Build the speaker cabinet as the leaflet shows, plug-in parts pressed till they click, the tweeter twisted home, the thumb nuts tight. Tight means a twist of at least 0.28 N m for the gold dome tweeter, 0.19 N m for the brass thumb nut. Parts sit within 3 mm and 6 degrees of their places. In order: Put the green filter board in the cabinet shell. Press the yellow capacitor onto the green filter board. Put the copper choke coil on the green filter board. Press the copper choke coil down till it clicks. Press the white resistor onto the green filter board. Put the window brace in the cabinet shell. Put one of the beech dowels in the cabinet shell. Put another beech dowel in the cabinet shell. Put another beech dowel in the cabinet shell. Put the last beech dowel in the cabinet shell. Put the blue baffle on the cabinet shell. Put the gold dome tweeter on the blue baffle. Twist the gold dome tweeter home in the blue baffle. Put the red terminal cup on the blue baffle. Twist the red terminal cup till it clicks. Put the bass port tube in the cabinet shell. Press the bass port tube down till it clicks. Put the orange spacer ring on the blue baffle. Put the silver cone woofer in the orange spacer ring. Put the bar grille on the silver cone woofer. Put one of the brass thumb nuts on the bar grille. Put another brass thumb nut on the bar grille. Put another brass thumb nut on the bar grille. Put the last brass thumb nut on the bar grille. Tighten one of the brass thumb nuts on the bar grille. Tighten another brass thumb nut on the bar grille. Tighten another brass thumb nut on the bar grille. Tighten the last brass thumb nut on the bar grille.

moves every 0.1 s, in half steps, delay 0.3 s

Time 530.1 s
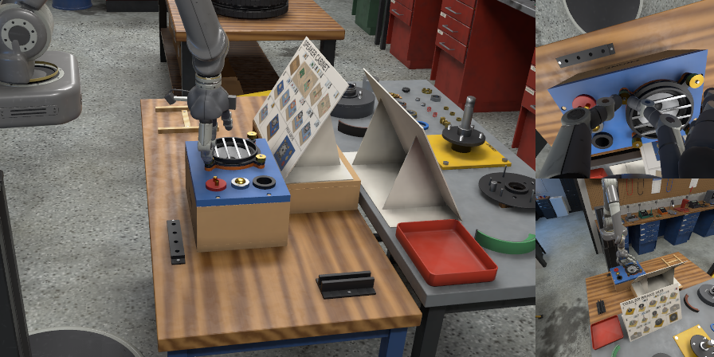C528 R474675612500600505509495599008t500483676i530624657m500514677r470625657e431516604

R498512501500616500500
R498512501501616502500
R498512501499616502500t500502500e490524576
R499512502499616502500e488528583
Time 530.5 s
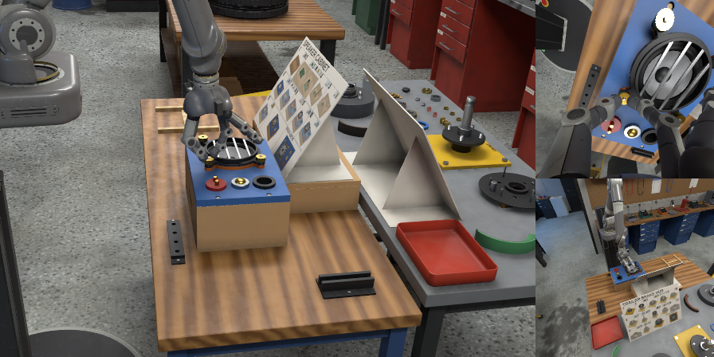C528 R474675612504600503583495555007t500483676i530624657m500514678r470625657e428517614

R499512502499618502500m500501502
R499512502501618502500
R501512502500616500500
R501514502498616501500
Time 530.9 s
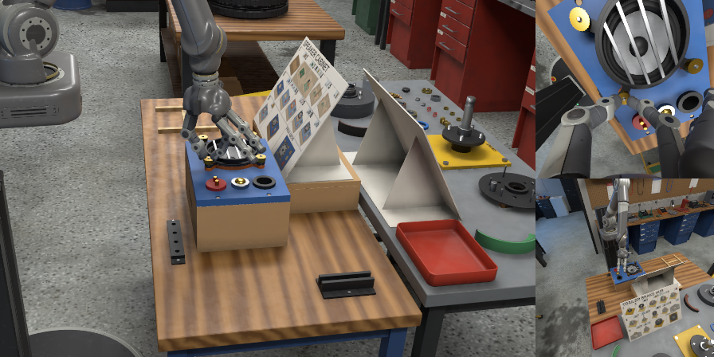C528 R474675612504600499595495470007t500483676i530624657m500513678r470625657e424520629

R501514502501616502500t500502499
R501514502501616502500m500502502
R501514502500616500500e493560565
R501514502500616500500e495562560
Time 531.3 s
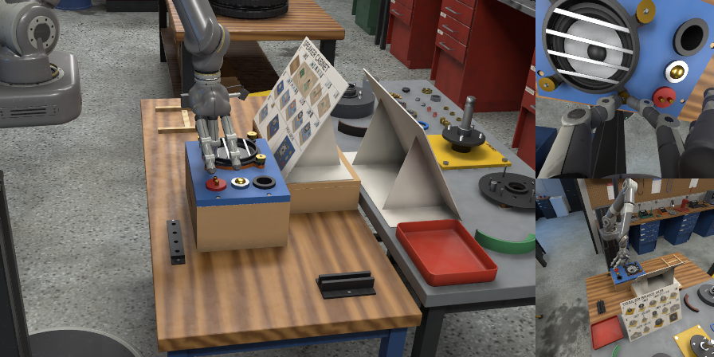C528 R474675612502600495526495404007t500483676i530624657m500513678r470625657e420527644

R501514502500618500500t500502499e501560552
R502514499502618499500e501558546
R502514499502616499500m500502502
R501514502500608500500
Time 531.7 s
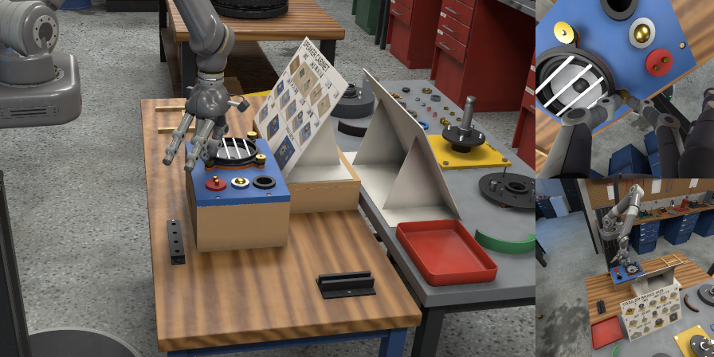C528 R474674612498600496442495419007t500484676i530624657m500514678r470625657e417538657

R501514504500568500500
R502514506502524499500t500500501
Rm500502502
hold
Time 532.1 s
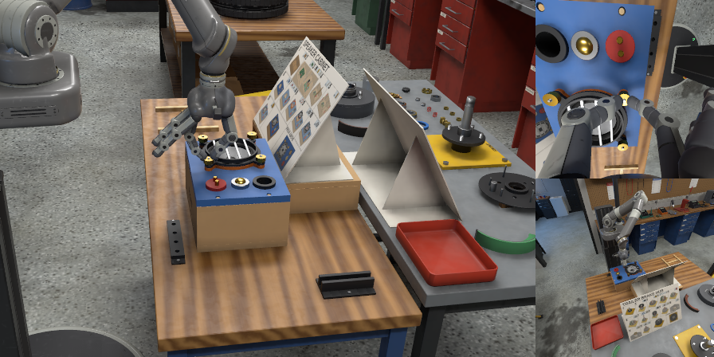C528 R474674612496600499400496492005t500485675i530624657m500514678r470625657e416549666

R501512504t500495501m500506501
R501500504t500485501m500516501
R501488504500498500500t500482501m500518501
R500486500500488500500m500510500
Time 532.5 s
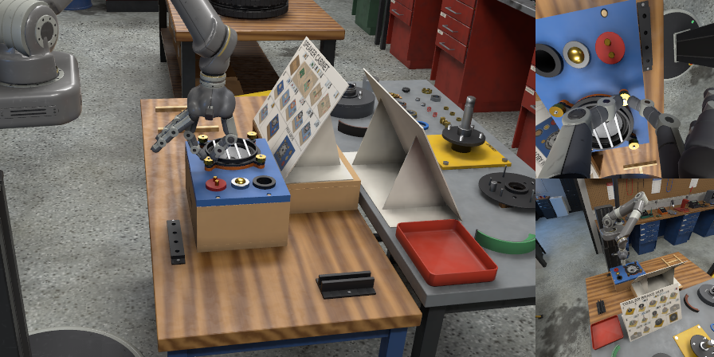C528 R474674612496600500400496503006t500486675i530624657m500515678r470625657e416550667

R498494501500472500500t500495500m500501499
R500500500500448500500m500497499
R501502502501426502500t500502500m500497499
R501500502501408502500
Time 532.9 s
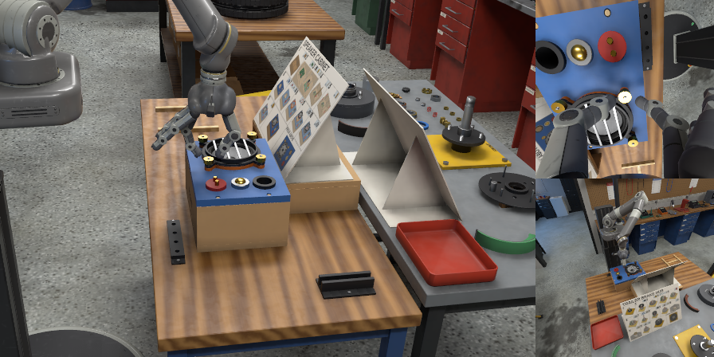C528 R474673612496600499400496499035t500471676i530624657m500530679r470625657e415548666

R500500500500400500500
R500500500498398501500
R500500500498398501500
R500500500500398500500
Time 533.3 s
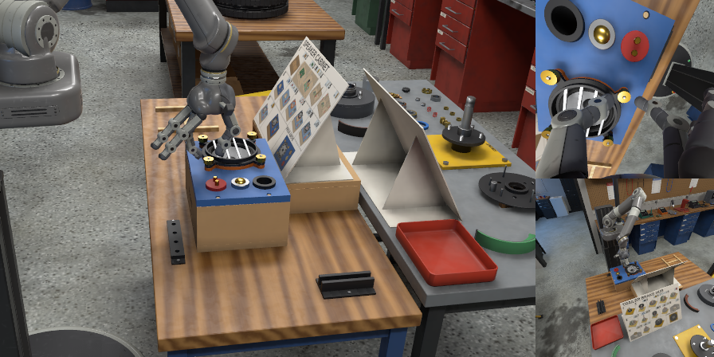C528 R474673613495600497415495447033t500471676i530624657m500527678r470625657e416541661

R499500498500398500500
R498500501498398501500
R498502501498398499500
R500502500499398498500
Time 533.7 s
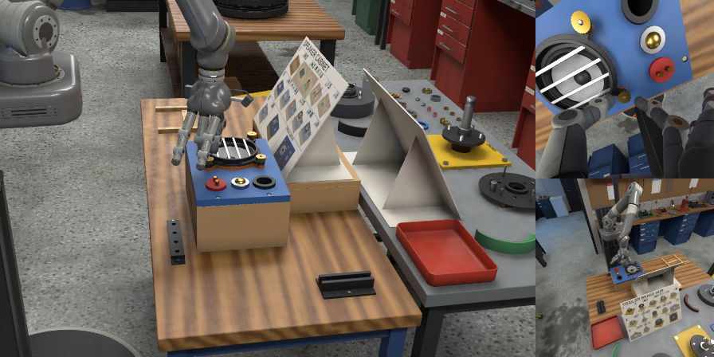C528 R474673613498600494469494405032t500471676i530624657m500527678r470625657e417531651

R499500498499398498500
R499500498499400498500
R500500500500404500500
R500500500500418500500
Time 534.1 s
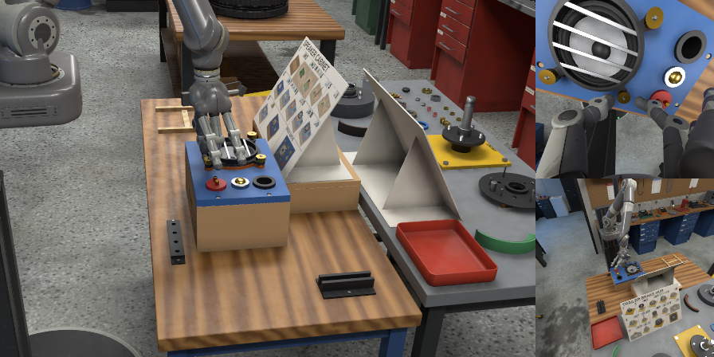C528 R474673613504600494555493417032t500471676i530624657m500527678r470625657e419523638

R499500498499436498500
R499498498499458498500
R500500500500474500500
R500510500
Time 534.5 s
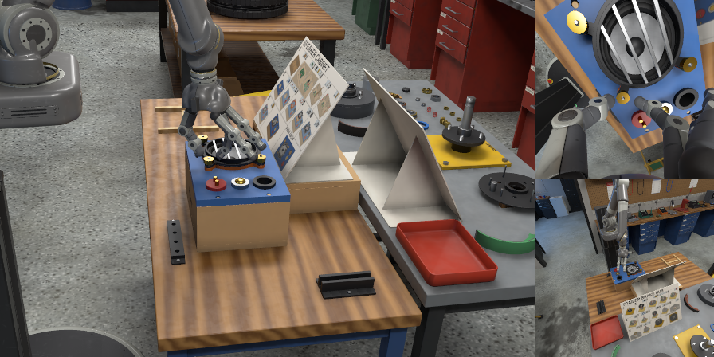C528 R474673613508600498596492474032t500471676i530624657m500527678r470625657e423517624

R500518500
R500520500
R500518500500500500500
hold
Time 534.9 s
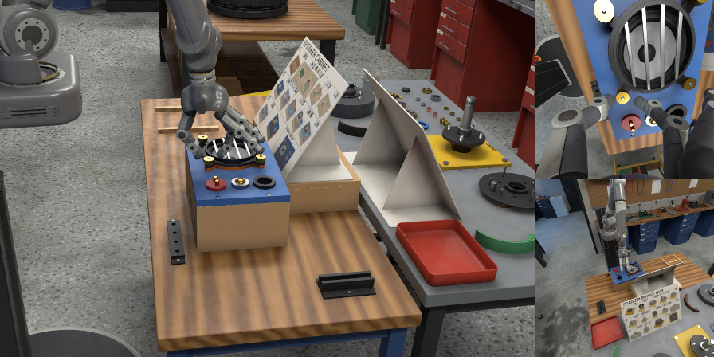C528 R474674612509600500600491497032t500471676i530624657m500527678r470625657e425516619

R500502500
hold
hold
Rt500505500m500496500
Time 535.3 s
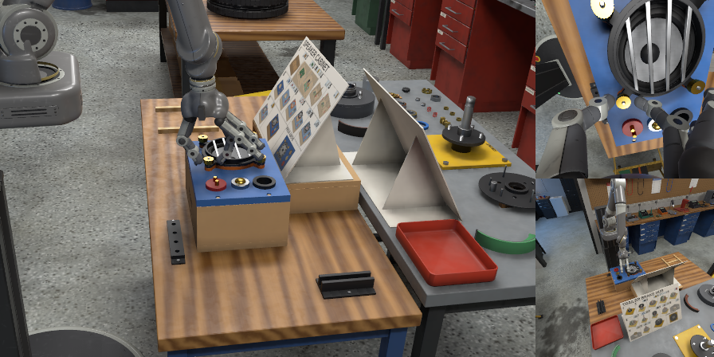C528 R474678613509600499600491497032t500471676i530624657m500527678r470625657e428518619

Rt500506500m500495500
Rm500495500
Rt500501500m500495500
Rm500495500
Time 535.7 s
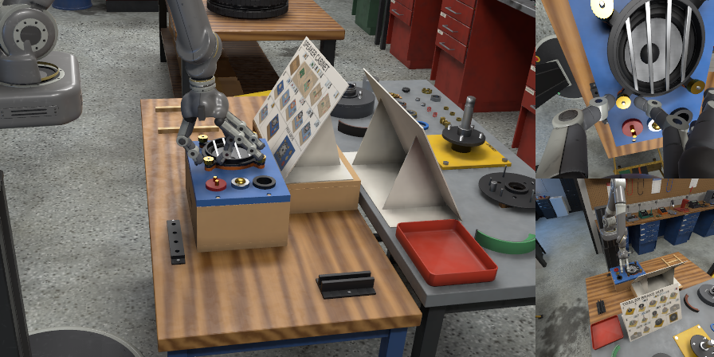C528 R474678613509600500600491497031t500472676i530624657m500526678r470625657e428518619

Rm500495500
Rt500502499m500499500
Rt500516494i500497503m500481492r500497503
Rt500529487i500493506m500462479r500493506
Rt500538480i500493506m500450466
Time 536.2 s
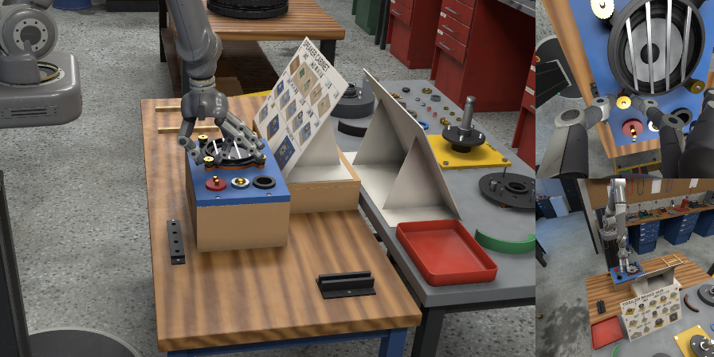C528 R474678613509600500600491497022t500474677i530624657m500519678r470625657e428518619

R502500499500504500500t500536481i500492506r500492506e498500509
R502498499500522500500i500492506r500492506e494504523
R502498499500540500500i500492506r500492506
R502498499500548500500i500492505r500492505
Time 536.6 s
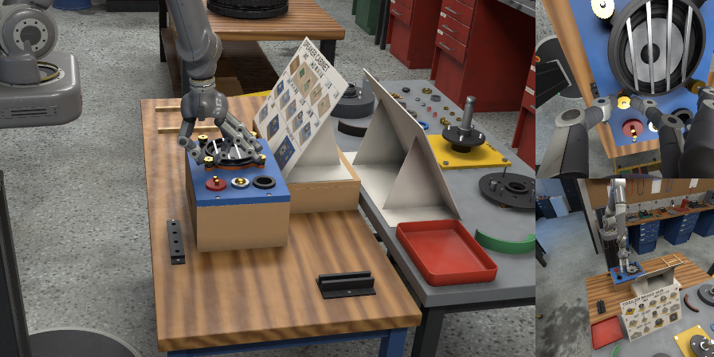C528 R474678613509600500600491497017t500477675i530618662m500518677r470619662e428518619

R502498499500548500500i500492505r500492505
R502498499499530498500i500492505r500492505
Ri500492505r500492505
R501498498500502500500i500492504r500492504
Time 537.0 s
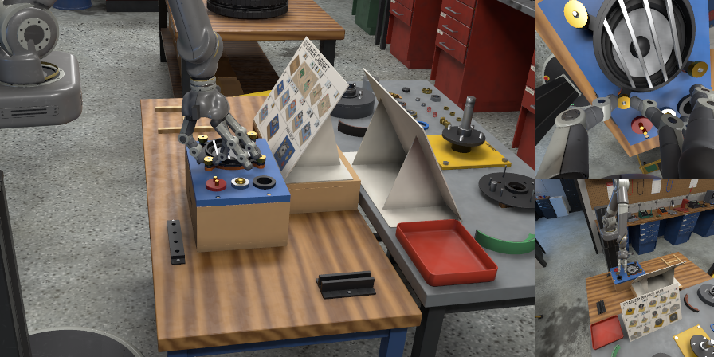C528 R474678613508600497595492468017t500477675i530609669m500518677r470609669e427520625

hold
R502498499500502500500
Ri500496501r500496501
R501498498500506500500
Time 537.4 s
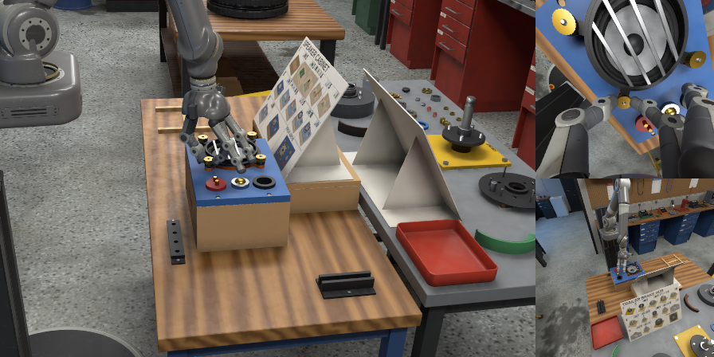C528 R474678613508600496592491461017t500477675i530601674m500518677r470601674e426520627

R501498498500526500500
R502498499500544500500
R500498500500532500500
hold
R501498498500504500500
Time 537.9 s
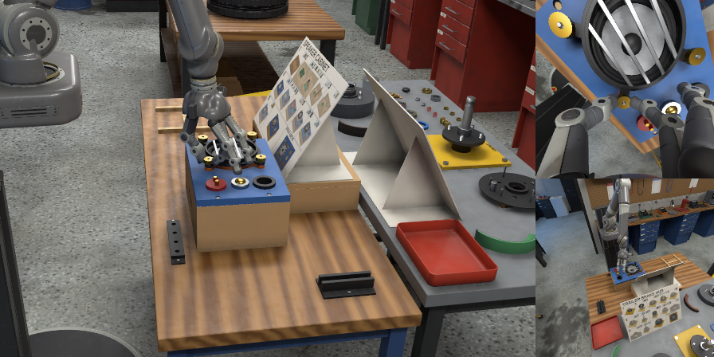C528 R474678613507600496588492453017t500477675i530594676m500518677r470594676e425521629

hold
R500498500499504498500
R499498498499516498500
R501498498500526500500
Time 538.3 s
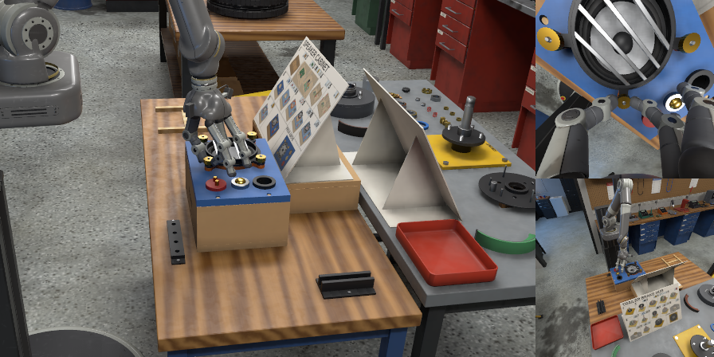C528 R474678613507600495581492442017t500477675i530594676m500518677r470594676e425522632

R501498498500518500500
R501498498500508500500
hold
hold
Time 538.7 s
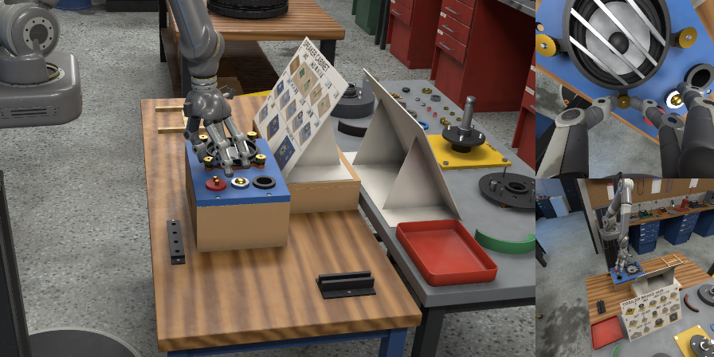C528 R474678613507600494575491434017t500477675i530594676m500518677r470594676e424523634

R499498498t500519493m500472487
R499496498t500499500m500499500
Rt500498500m500501500
R499496498t500498500m500502500
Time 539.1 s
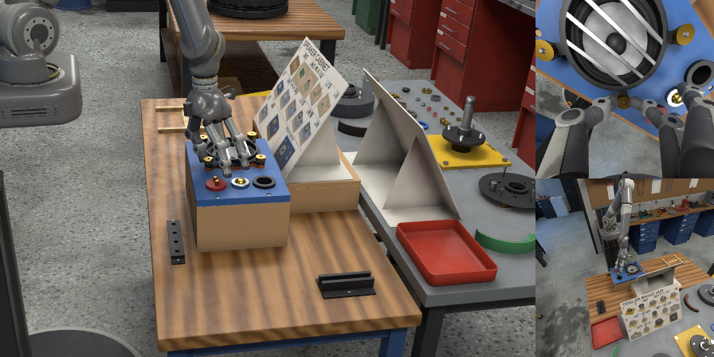C528 R474678613506600494573491433017t500477675i530594676m500518677r470594676e424523635

R499484498t500498499m500503499
R499470498t500498499i500502499m500504499r500502499
R498466501t500498500i500504498m500504500r500504498
R498472501t500499500i500513493m500504500r500513493
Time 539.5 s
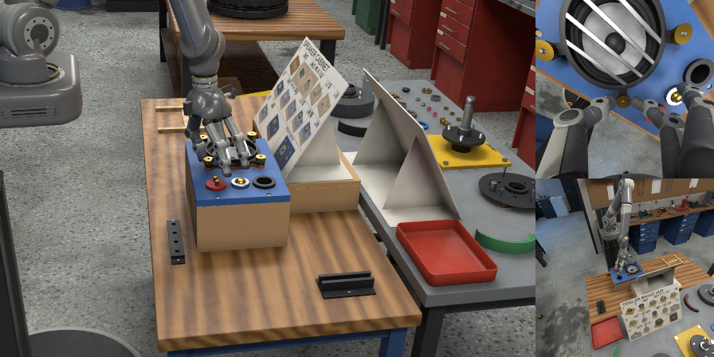C528 R474677612506600494573491432023t500474676i530594676m500520678r470594676e423523635

R500486500i500516491m500503501r500516491
Ri500520488r500520488
Rt500500501
Ri500510494r500510493
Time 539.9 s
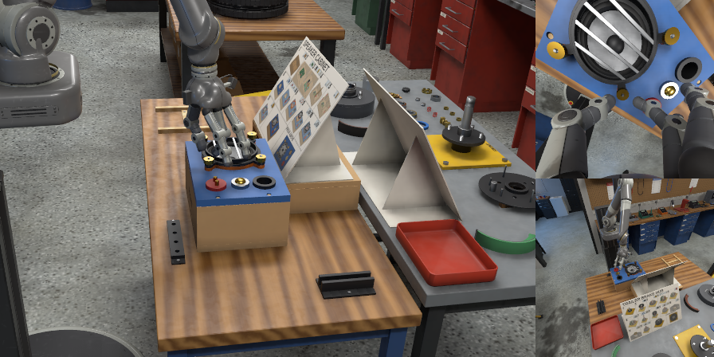C528 R474671612507600494573491432028t500472675i530598674m500524677r470599674e418519634

Rt500499501i500508494r500508494
Rt500490504i500501500m500509503r500501500
Rt500470507i500488509m500530506r500489509
Rt500449503i500478514m500545503r500475516
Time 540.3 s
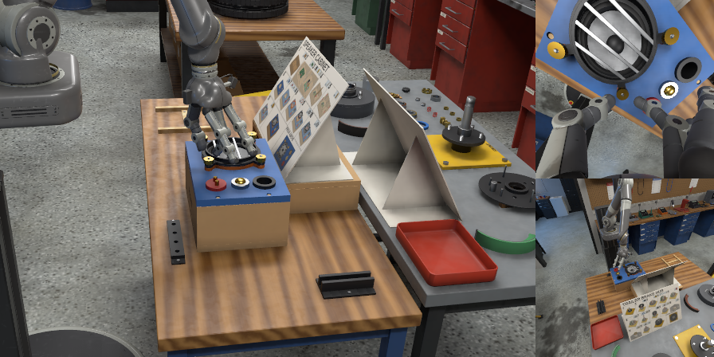C528 R474670612506600494573491432031t500472676i530618662m500526678r470618662e417519634

Rt500445497i500477514m500554497r500476515
Ri500480510r500482509
Rt500476494m500522495r500489505
hold
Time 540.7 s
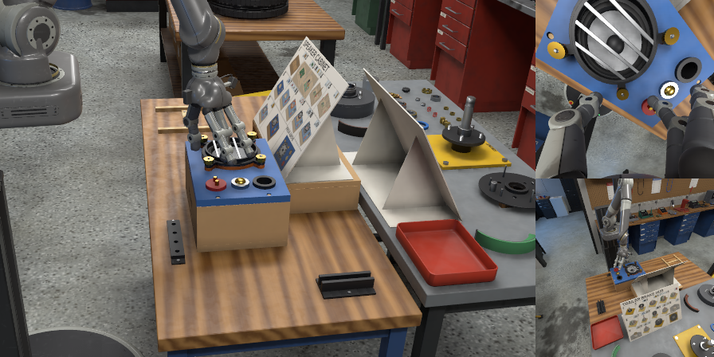C528 R474670612506600494573491432080t500448683i530611668m500551684r470611668e417519634

Rt500496498i500497501
R500498500500498500500t500503499i500494500m500497499r500494500
R503496503500488500500t500512499i500487500m500489500r500487500
R507496508500474500500i500488500m500489500
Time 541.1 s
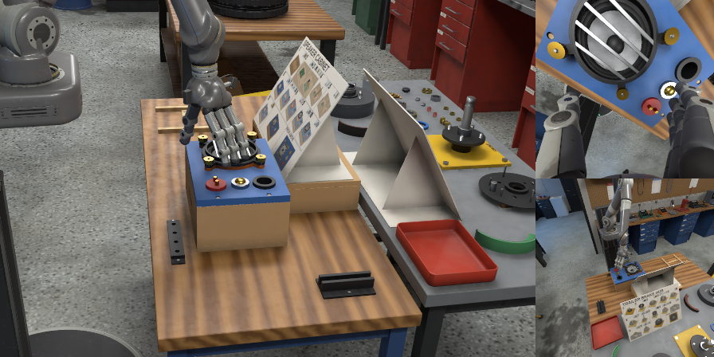C528 R474670612506600494573491432152t500407677i530592678m500590678r470592678e417519634

R512492519500452500500t500509499i500488500m500489500r500489500e501492483
R518488526501430502500t500508500i500488500m500489500r500489500e503486474
R521488529501416502500t500507500i500488500m500489500r500489500e510488464
R523490533501408502500t500507500i500488500m500489500r500489500e513488460
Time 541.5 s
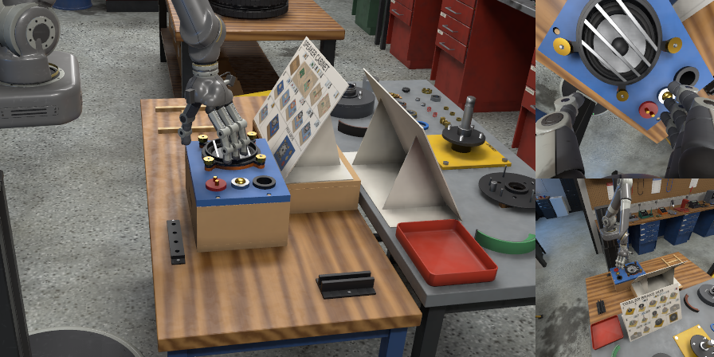C528 R475670614507600495582491444137t500418676i530578678m500579679r470579678e417518633

R525490534500406500500t500507500i500488500m500489500r500489500e516492462
R525490534502408499500t500507500i500488500m500489500r500489500e519496465
R523490535501408502500t500508500i500488500m500489500r500489500
R523492533501406502500t500509500i500488500m500489500r500489500
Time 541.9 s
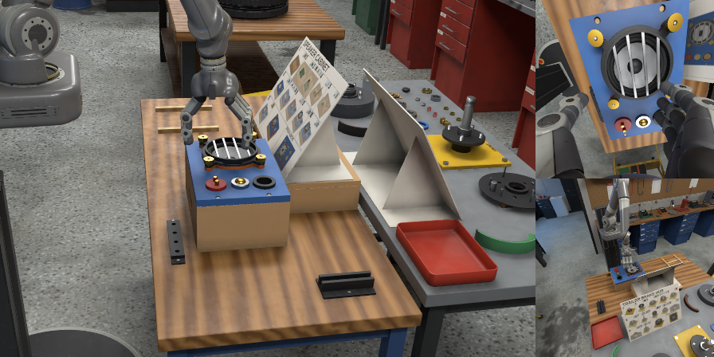C528 R479668620507600499600493497119t500425676i530566678m500567679r470567678e419516626

R524492532500406500500t500510500i500488500m500489500r500489500
R525492534500406500500t500510500i500488500m500489500r500488500
R523492535500406500500t500511500i500488500m500488500r500488500
R523492535500408500500t500511500i500488500m500488500r500488500
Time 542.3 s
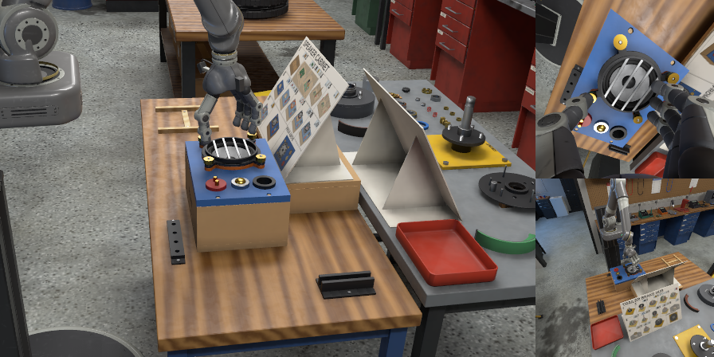C528 R484666628505600504576493564098t500433677i530552678m500554678r470554678e423516619

R525490534500408500500t500510500i500488500m500488500r500488500
R525490534498406501500t500510500i500488500m500487500r500487500e524514495
R524492537498406501500t500511500i500488500m500487500r500487500e522516497
R522494537500408500500t500512500i500488500m500487500r500487500e525516494
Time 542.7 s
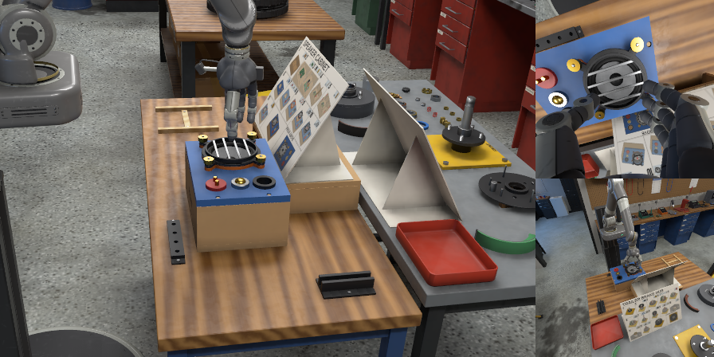C528 R490663637501600506505494600070t500446677i530536678m500539679r470539678e429517615

R523494535500408500500t500513500i500488500m500487500r500487500
R522496531499412498500t500513499i500494499m500488499r500488499
R519510528499424498500t500514499i500494499m500493499r500494499
R516520524502440499500t500514500i500496500m500495500r500496500
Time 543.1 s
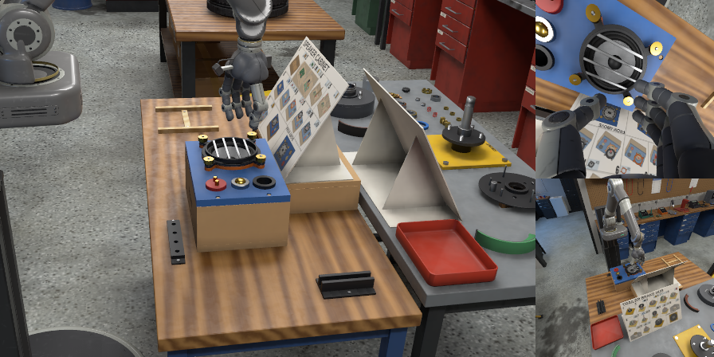C528 R495662644496600504438495578043t500458677i530522678m500524679r470524679e434521613

R509518516502460499500t500513500m500498500r500498500
R504510507499478498500t500513500
R502504501499490498500t500509496i500495498m500495498r500494498
R501504502500496500500t500503500i500500499m500499500r500499500
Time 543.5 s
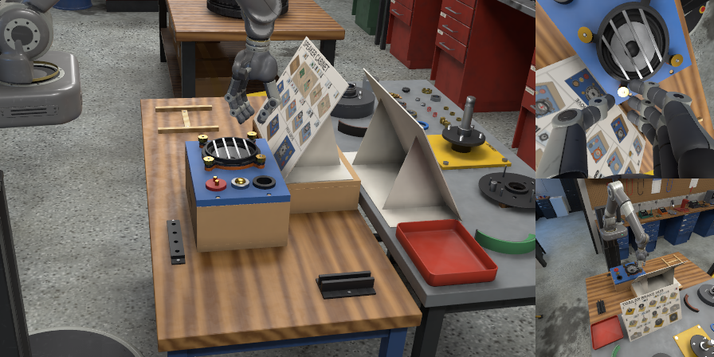C528 R499664650495600502406495535019t500473676i530515678m500515678r470516678e441526612

Rt500507498i500497499m500496499r500496499
Rt500517493i500492497m500492497r500492497
Rt500501500i500500501m500500499r500501500
Rt500497502i500504501m500504501r500504501
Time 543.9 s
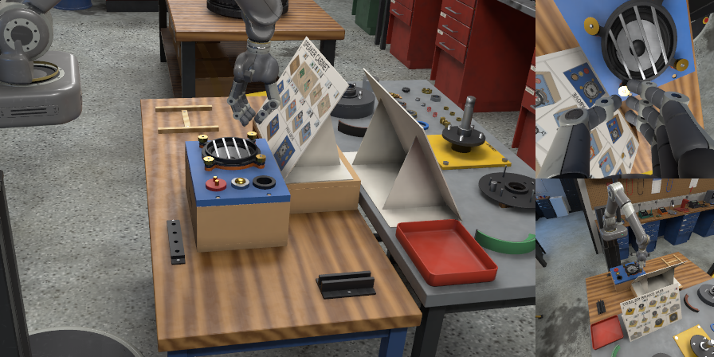C528 R499665651496600501404496528006t500483674i530512677m500512677r470512677e442527613

Ri500506502
Rt500496502
hold
hold
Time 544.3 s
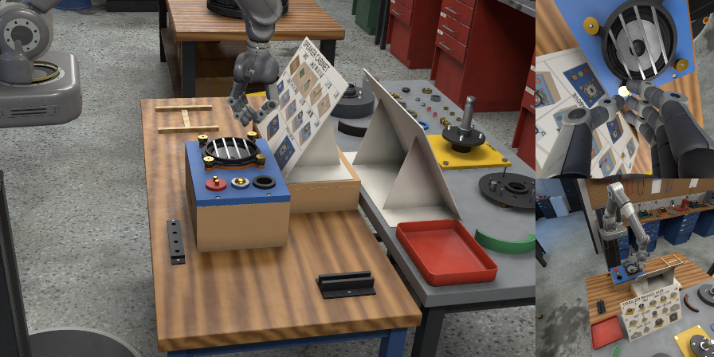C528 R500665651496600501404496528003t500486674i530512677m500512677r470512677e442527613

R500514500500498500500
R500530500
R500540500
R502540499502508499500
R499526498502550499500
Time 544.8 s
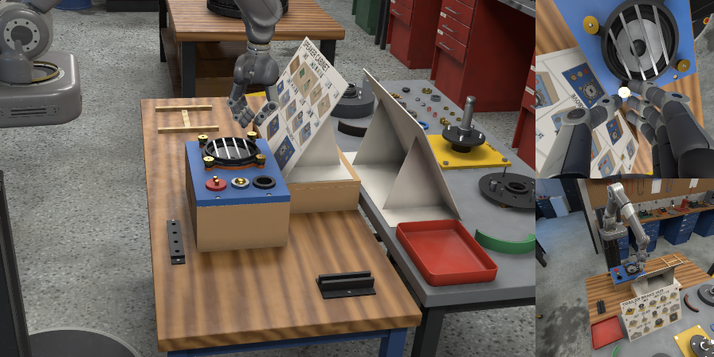C528 R499668651496600501404496527006t500484676i530513678m500514678r470514678e443528613

R499508498500594500500e485496532
R500508500500614500500e477496542
R500508500500616500500m500502502
R500506500498616501500
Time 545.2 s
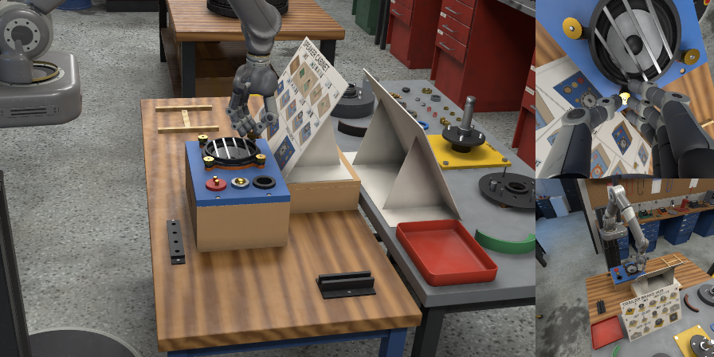C528 R499673651496600502409495542006t500484676i530513678m500513677r470514678e446531615

R502506499498618501500m500503503
R500508500500618500500m500503503
R499508498500616500500m500504503
R499508498498616501500e470510559
